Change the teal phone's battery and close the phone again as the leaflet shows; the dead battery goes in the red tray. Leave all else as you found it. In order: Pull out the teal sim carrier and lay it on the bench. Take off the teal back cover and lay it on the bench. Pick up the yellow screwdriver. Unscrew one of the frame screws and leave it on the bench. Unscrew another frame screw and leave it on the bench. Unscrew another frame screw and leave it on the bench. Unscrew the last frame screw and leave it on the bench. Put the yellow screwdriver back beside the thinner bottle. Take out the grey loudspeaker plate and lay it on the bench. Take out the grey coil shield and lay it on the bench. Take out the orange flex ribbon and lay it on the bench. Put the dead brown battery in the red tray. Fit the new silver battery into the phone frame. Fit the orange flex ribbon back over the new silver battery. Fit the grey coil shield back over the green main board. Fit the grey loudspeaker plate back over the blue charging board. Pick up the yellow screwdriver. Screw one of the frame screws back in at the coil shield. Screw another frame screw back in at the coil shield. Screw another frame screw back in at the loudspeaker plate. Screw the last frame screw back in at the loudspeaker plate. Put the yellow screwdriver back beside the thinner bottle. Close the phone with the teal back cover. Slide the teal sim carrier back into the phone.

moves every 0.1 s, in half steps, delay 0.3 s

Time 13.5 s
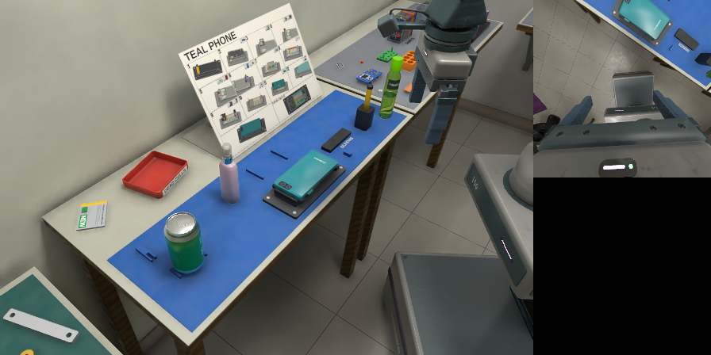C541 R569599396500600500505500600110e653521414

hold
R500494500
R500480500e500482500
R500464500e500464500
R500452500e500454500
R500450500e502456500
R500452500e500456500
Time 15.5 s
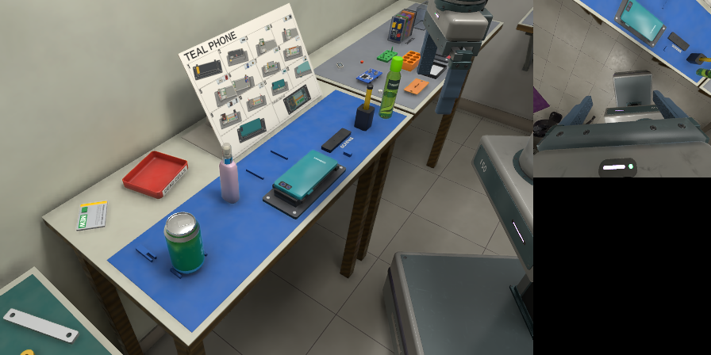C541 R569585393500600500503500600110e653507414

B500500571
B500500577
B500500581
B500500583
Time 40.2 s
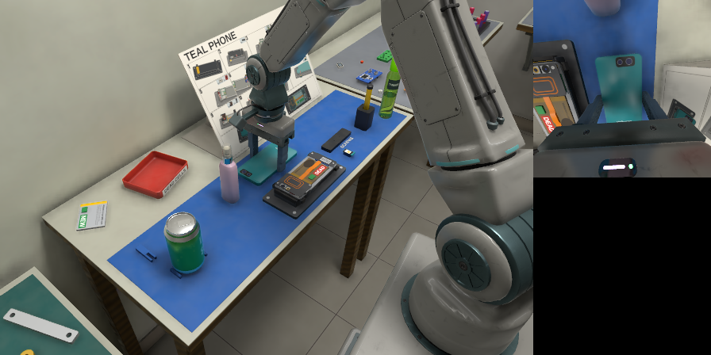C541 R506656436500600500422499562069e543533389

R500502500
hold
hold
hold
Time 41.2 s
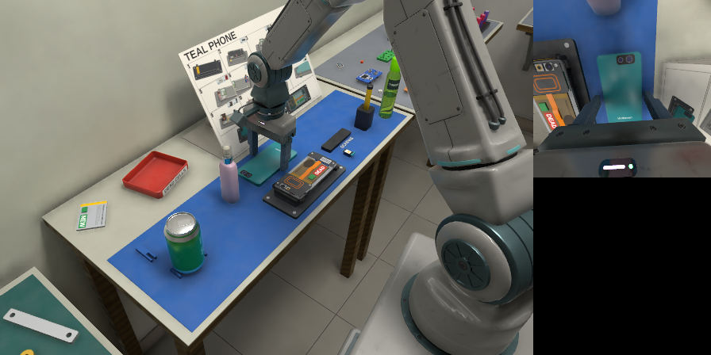C541 R508652437500600500423500564079e545531387

R565422542499514498500
R573432545499516498460
R580448550500518500460
R585464553500518500467
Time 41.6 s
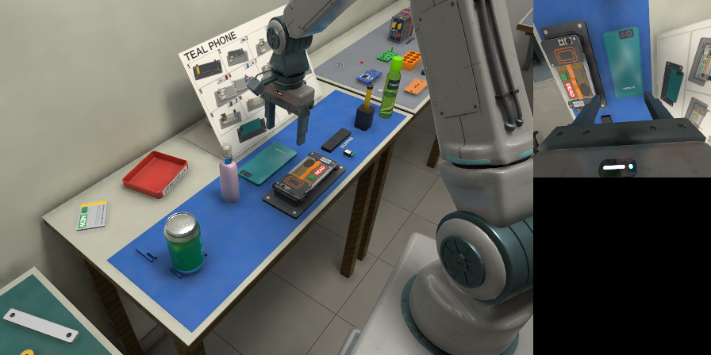C541 R519637444500600500428500570079e554525383

R589482558500520500500
R590494559500520500500
R592502558500520500500
R592504558500520500500e520518533
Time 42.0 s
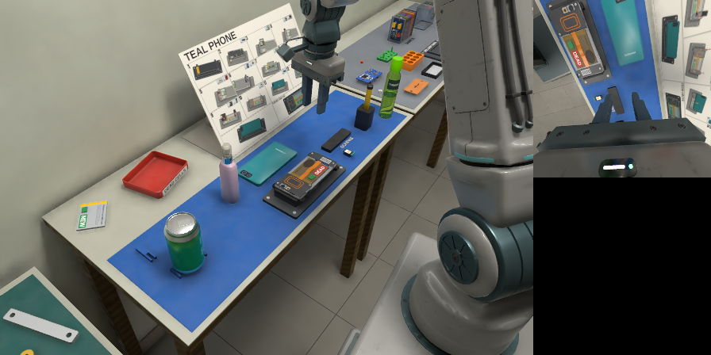C541 R539628457500600500440500580029e561524384

R588508556500518500500
R581508554500518500500
R570508545500516500500
R556506534502512499500
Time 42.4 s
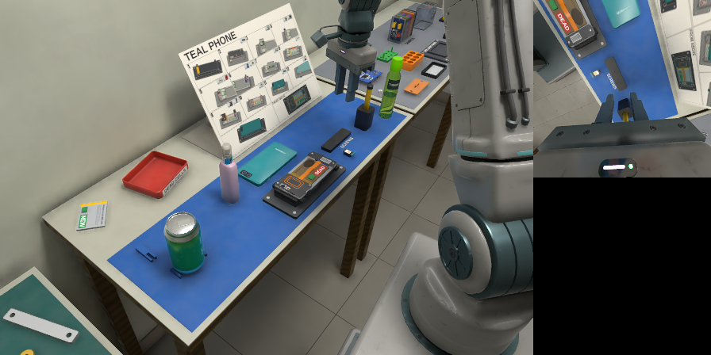C541 R555629467500600500450500586029e566527391

R537504521502508499500
R523504515
R509502508500502500500
hold
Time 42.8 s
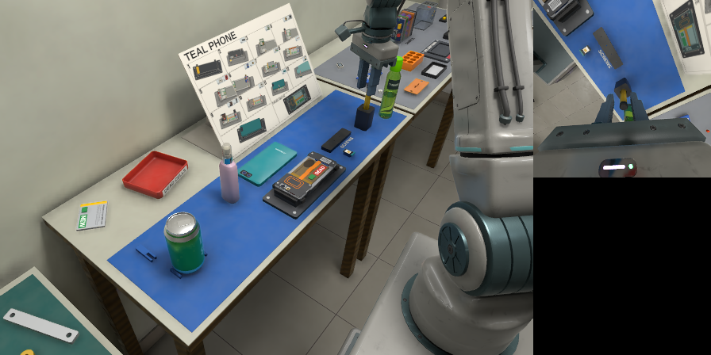C541 R567630474500600500458500591029e570531396

hold
hold
hold
hold
hold
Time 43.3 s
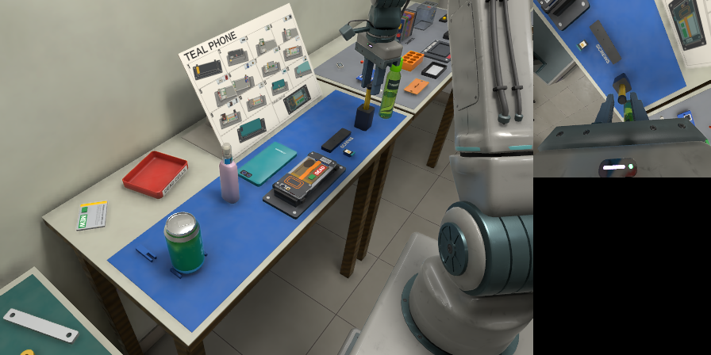C541 R568631475500600500459500591029e571532397

R500510500
R499522498
R497538500
R497544500
R500538500
R500526500
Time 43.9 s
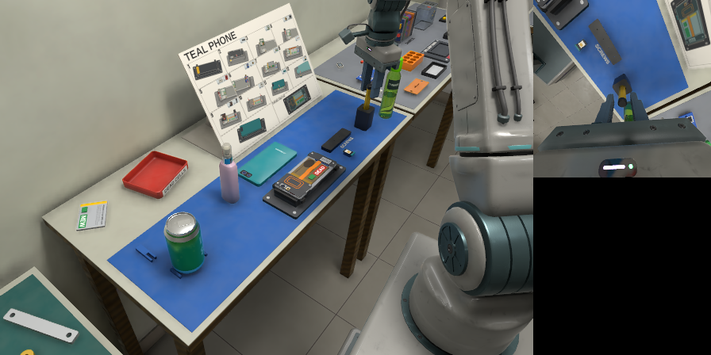C541 R568635475500600500459500591029e571533398

hold
R500504500
hold
R500500500500500500471
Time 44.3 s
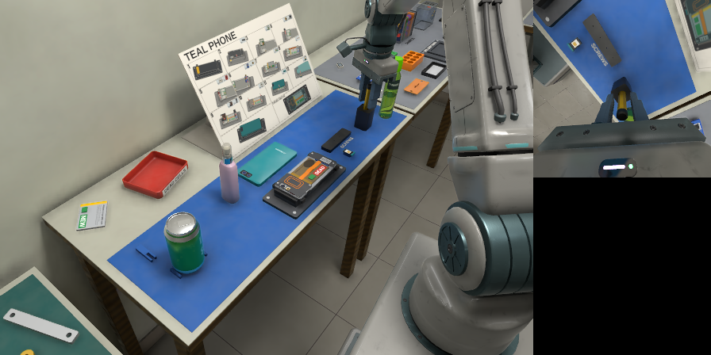C541 R568641475500600500459500591029e570535400

R500500500
hold
hold
R500494500
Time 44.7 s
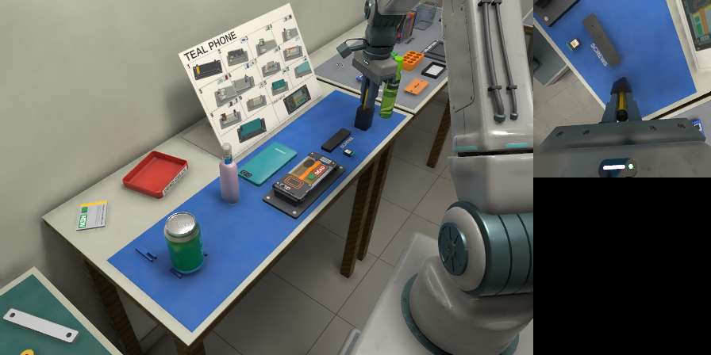C541 R568641475500600500459500591014e571535400

R500484500
R500468500
R500450500
R500440500
R500440500
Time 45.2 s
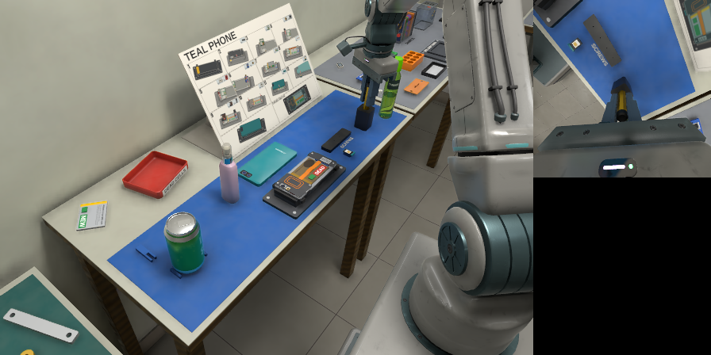C541 R568638475500600500459500591014e571534399

R502454499
R500468500
R500482500
hold
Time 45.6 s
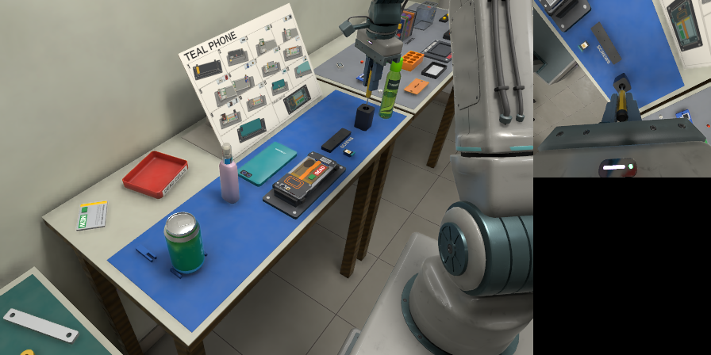C541 R568626475500600500459500591014e571530395

hold
hold
R499500496500510500500
R496498493500522500500
R491494484500544500500
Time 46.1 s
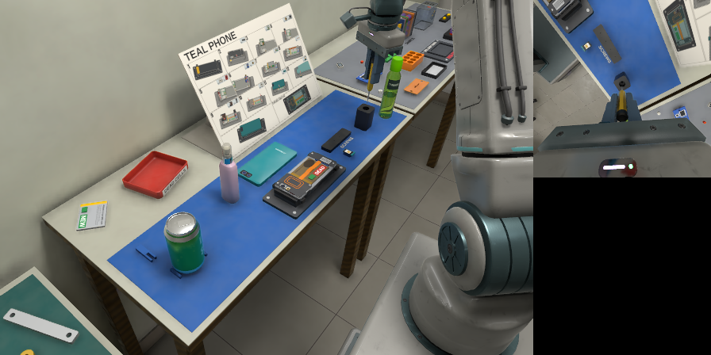C541 R568624475500600500459500591014e571530395

R487492479500564500500
R485490473500580500500
R484490469499590498500
R483490467499594498500
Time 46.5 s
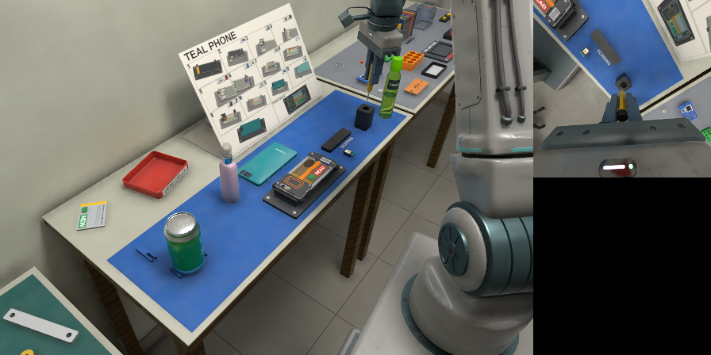C541 R567624473500600500480500598014e569528392

R481490466499596498500
R483492467498596501500
R484492466498596501500
R483494467499596498500
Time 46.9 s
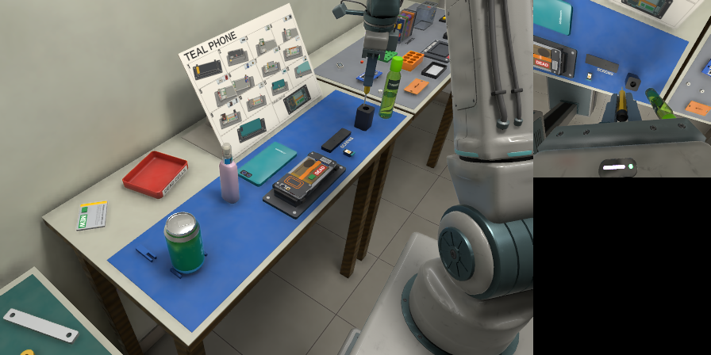C541 R563622467500600500542500591014e563525386

R483494467499596498500
R483498467499596498500
R485498468500596500500
R483498467500598500500
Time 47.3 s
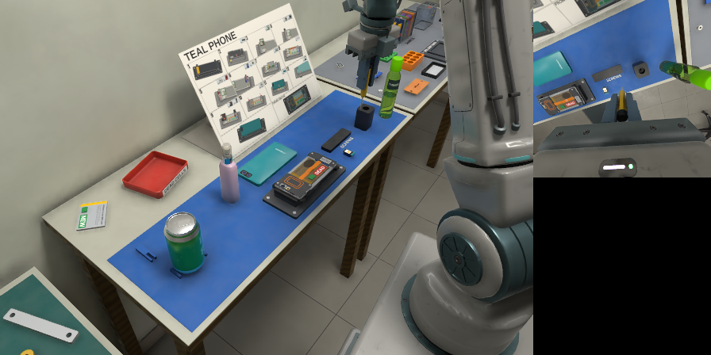C541 R560620460500600500590500544014e558522380

R483498467500598500500e472494471
R483500467497596500500e471494472
R483500467497596500500
R483500467499596498500
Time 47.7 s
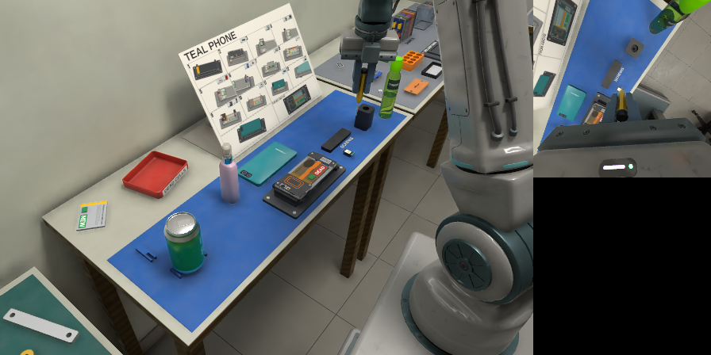C541 R556620454500600500597500477014e554520374

R484502466500596500500
R483504467500596500500
R484506469500598500500
R483510467499596498500
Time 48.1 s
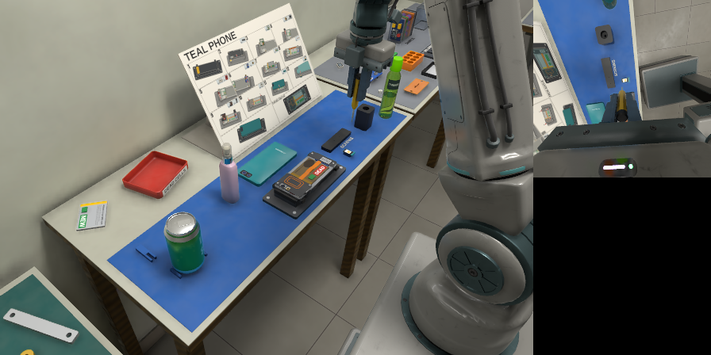C541 R553620447500600500561500421014e549519369

R483512467499596498500
R483516467499596498500
R483518467499596498500e464508476
R484520466499594498500e459510477
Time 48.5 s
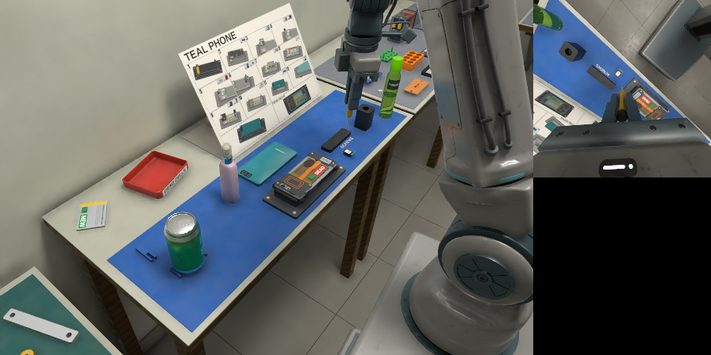C541 R549621440500600500498500400014e544518364

R484522469500594500500e459512477
R485522470500590500500
R485520470499584498500
R486516475499572498500
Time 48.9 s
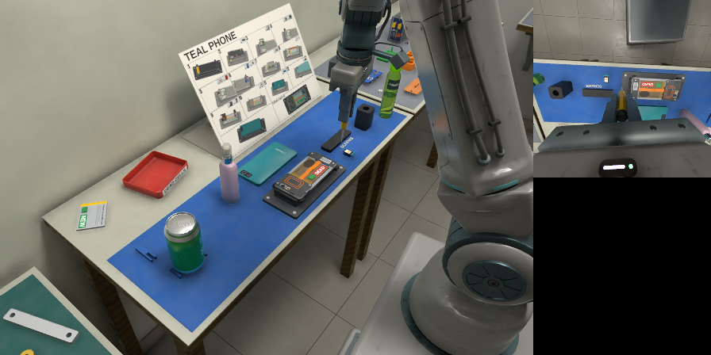C541 R546626433500600500429500429014e537520359

R489514481500558500500
R494510487500540500500
R496506493500524500500
hold
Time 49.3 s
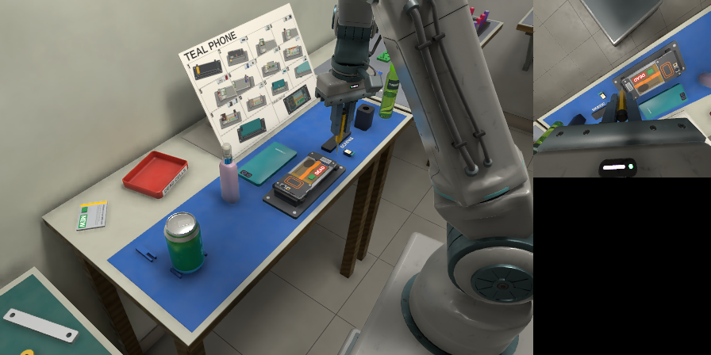C541 R543629428500600500405500470014e529523355

hold
R500500500500500500500
hold
hold
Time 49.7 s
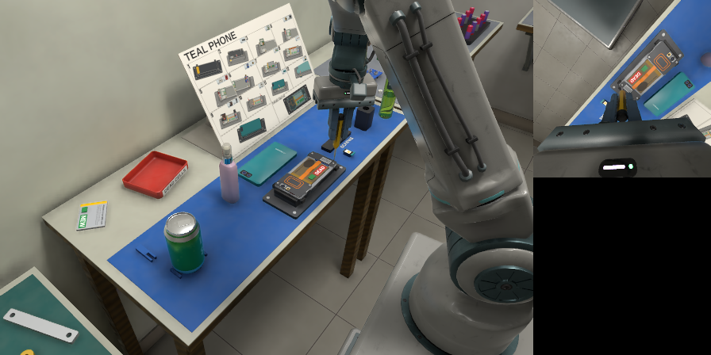C541 R542630427500600500401500485014e528523354

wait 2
R500502500
R500506500
R500508500
R500506500
R500506500
R500506500500492500500
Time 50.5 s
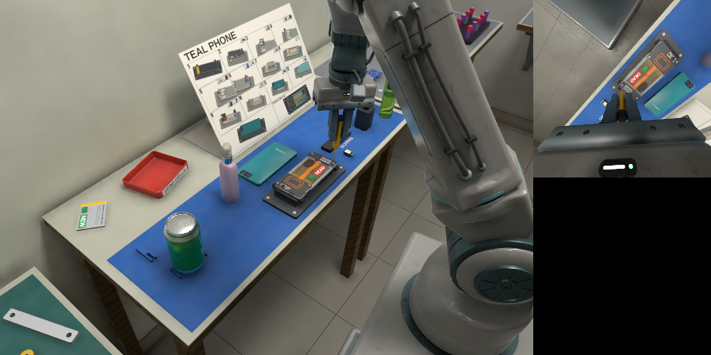C541 R542631427500600500401500485014e527524355

R500504500500450500500
R498504501501406502500
R500504500501380502500
R498504501501372502500
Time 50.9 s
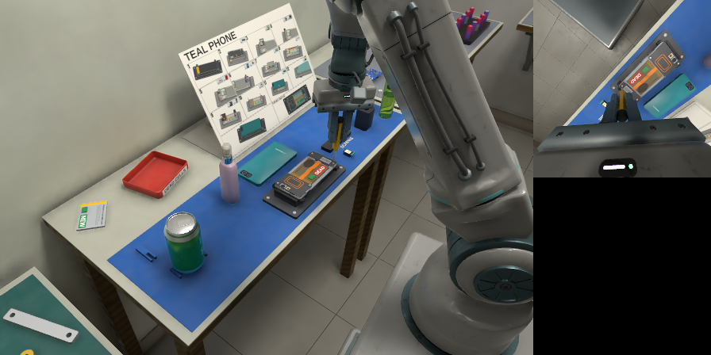C541 R542632427500600500404500472014e529523355

R498504501501370502500
R500504500501372502500
R500504500501372502500
R500504500501372502500
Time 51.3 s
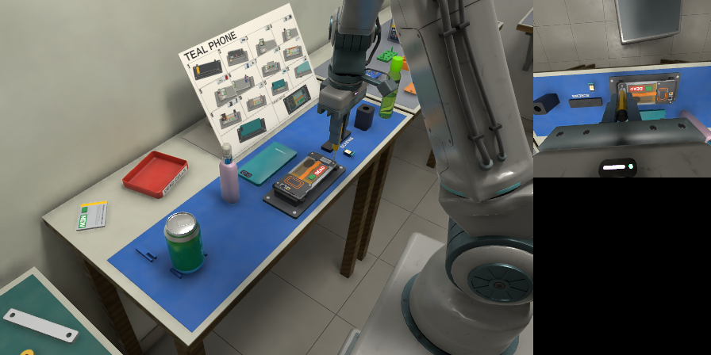C541 R542632427500600500459500409014e539519358

R498504501500372500500
R500504500500372500500
R500504500500372500500
R500504500500372503500
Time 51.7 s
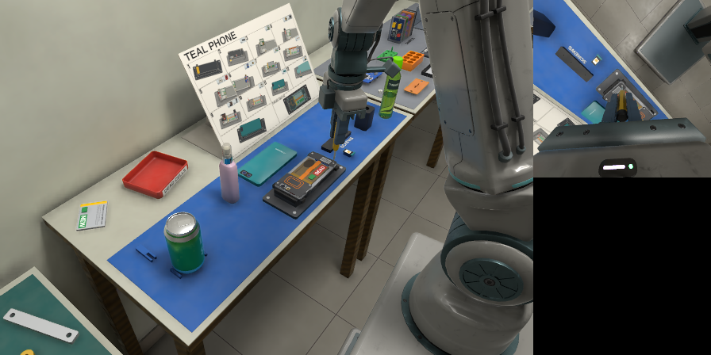C541 R542632427500600500545500411014e547516360

R500504500500372500500
R500504500500372500500
R500504500500372500500
R500504500500370500500
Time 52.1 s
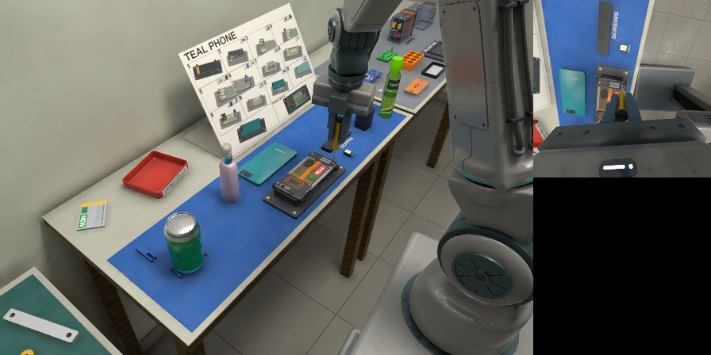C541 R542632427500600500598500480014e553515362

R500504500501370502500
R500504500501372502500
R500504500500372500500
R500504500500372500500
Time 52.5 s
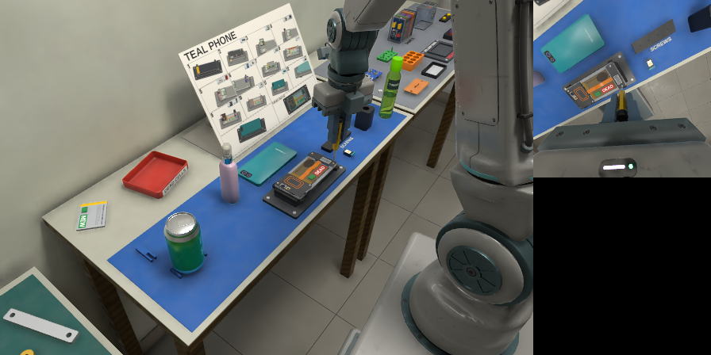C541 R542632427500600500577500564014e558514363

R500504500500372500500
R500504500501372502500
R500504500501372502500
R500504500501372502500
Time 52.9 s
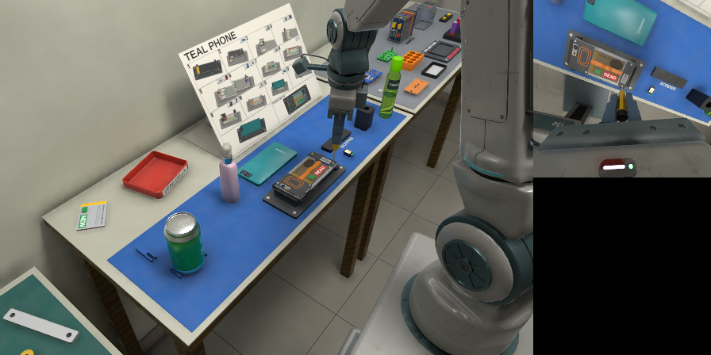C541 R542632427500600500498500600014e561514364

R500504500500372500500
R500504500502380499500
R501504502500420500500
hold
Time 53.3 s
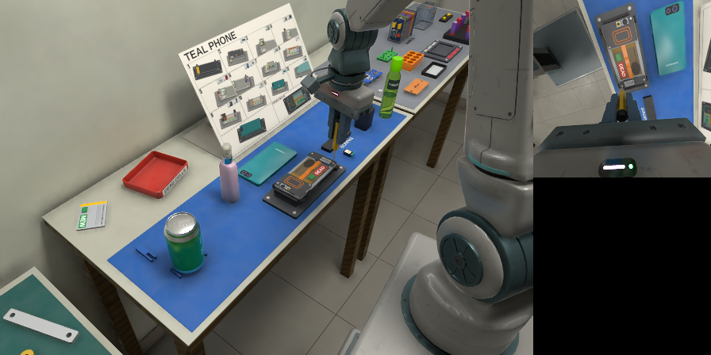C541 R542632427500600500421500561014e565514366

hold
hold
hold
hold
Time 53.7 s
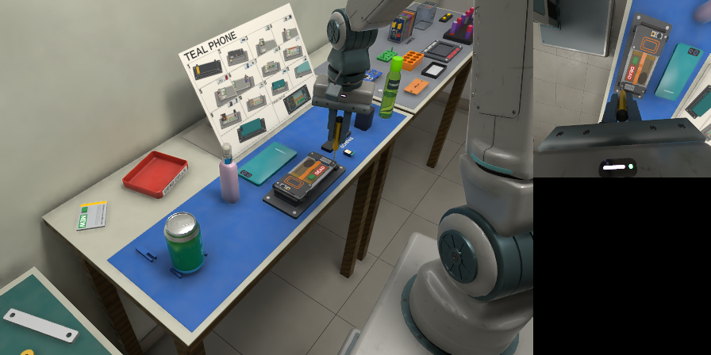C541 R542632427500600499405500530014e566514366

R500500500
R500494500502508499500
R500494500502548499500
R499496498500594500500
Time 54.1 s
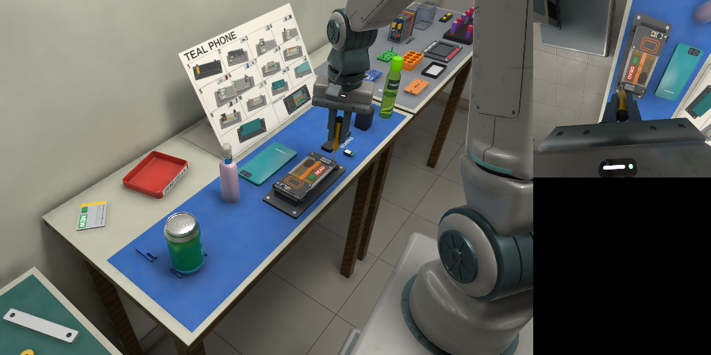C541 R542632427500600499405500530014e566514366

R500500500500620500500
R500500500500626500500
R500500500500626500500
R498500501499626498500
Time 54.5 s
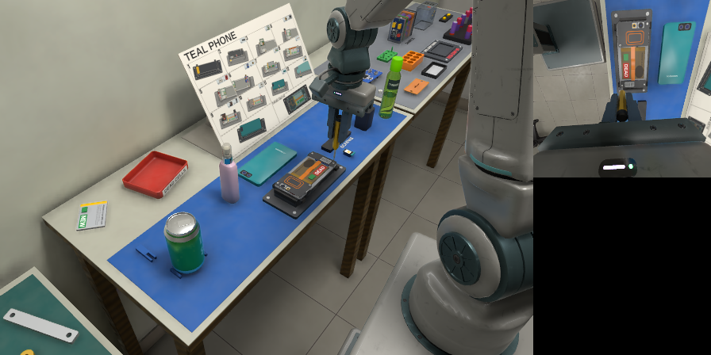C541 R542631427500600500434500575014e564514365

R500500500499628498500
R500500500499628498500
R501500502500626500500
R501500502500626500500
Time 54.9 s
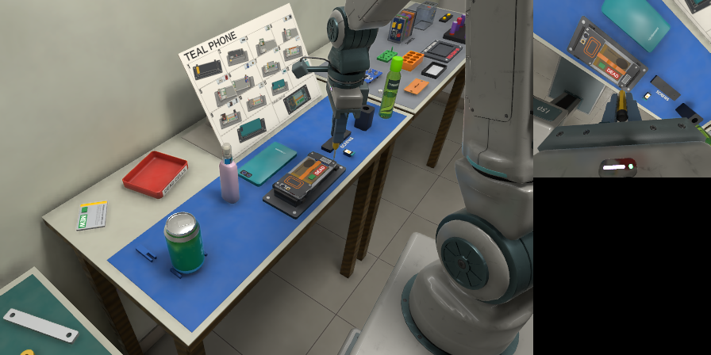C541 R542631427500600500529500596014e561514364

R500500500500626500500
R500500500499626498500
R500500500499626498500e472502492
R500500500500628500500
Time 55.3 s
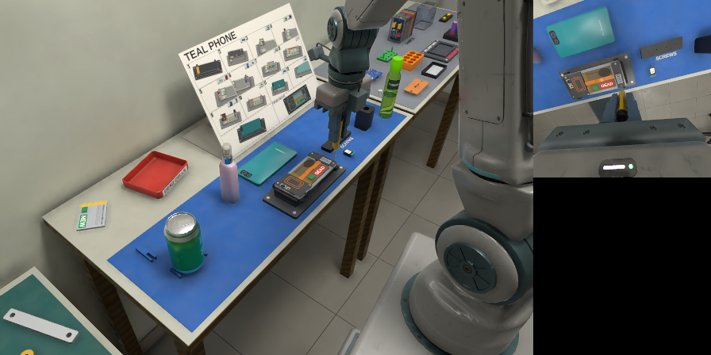C541 R542631427500600500588500547014e558514363

R500500500500628500500
R500500500500626500500
R500500500499626498500
R502500499499626498500
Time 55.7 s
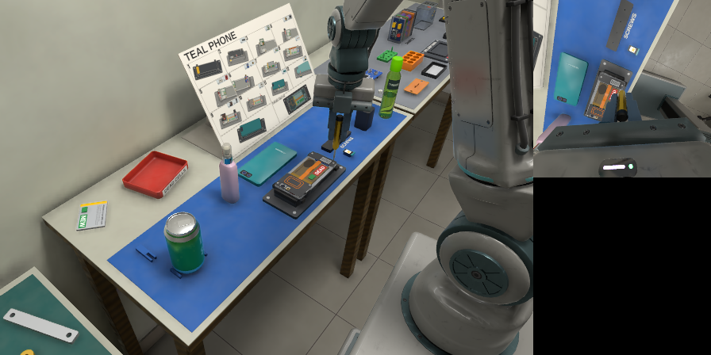C541 R542631427500600500592500461014e553515361

R500500500500626500500
R500500500500626500500
R502498499499628498500
R502500499499628498500
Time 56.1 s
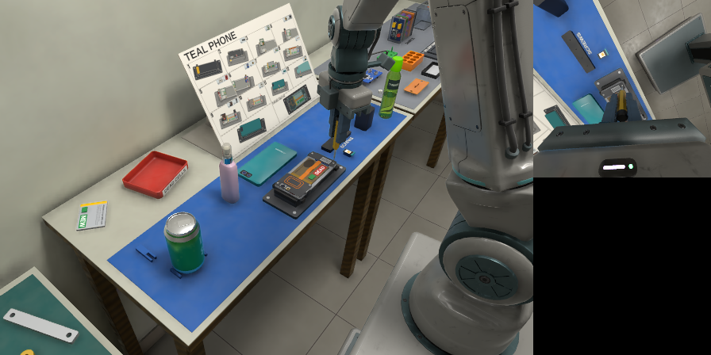C541 R542631427500600500527500404014e548516360

R500500500499626498500
R499500498499626498500e449520486
R498500501499626498500
R499502498499618498500
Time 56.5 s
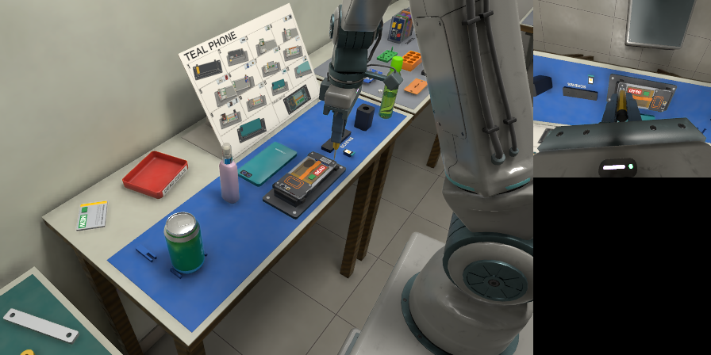C541 R542631427500600500441500419014e540518358

R500506500502576499500
R500510500502522499500
R501508502500456500500
R500506500500404500500
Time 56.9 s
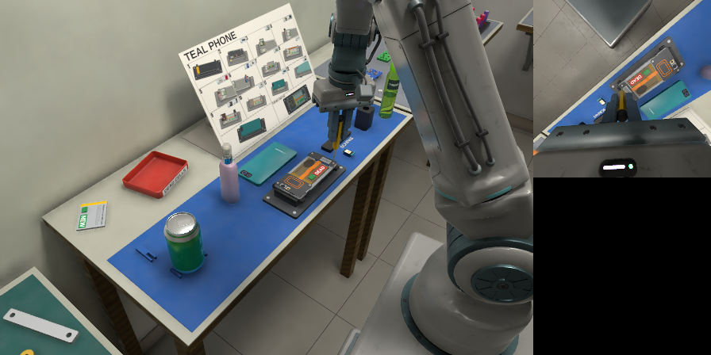C541 R542631427500600500401500484014e530522355

R500506500501378502500
R500506500501372502500
R501506502500370503500
R501506502500370500500
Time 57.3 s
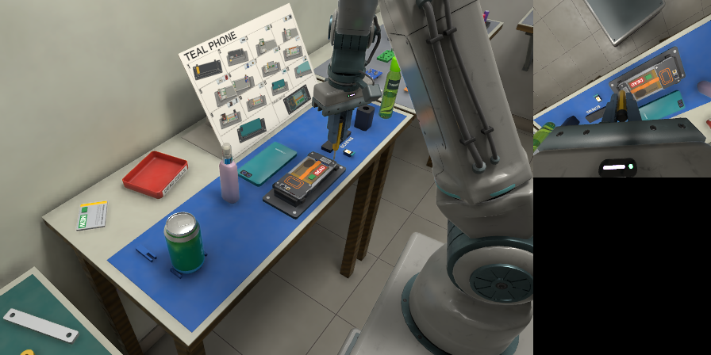C541 R542632427500600500423501436014e536520357

R500506500501370502500
R500506500501370502500
R500506500501370502500
R498506501500370500500
